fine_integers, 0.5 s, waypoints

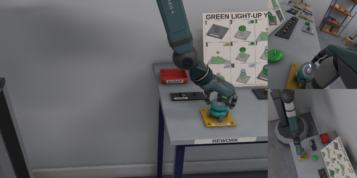R 675 -76 62, 16 25 -96, 86 -51 1, 40, tips 17 10 124, 15 84 125, 6 44 64. Camera 263 -808 627, 14 83 -53, 98 -17 -2
67486,-7578,6215,-25865,-14784,-3971,3970,1715,953,12408,1514,8416,12537,618,4430,6428

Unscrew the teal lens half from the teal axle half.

67156,-7740,6027,-24986,-7304,-12566,3853,1615,963,12409,1527,8424,12534,618,4334,7306
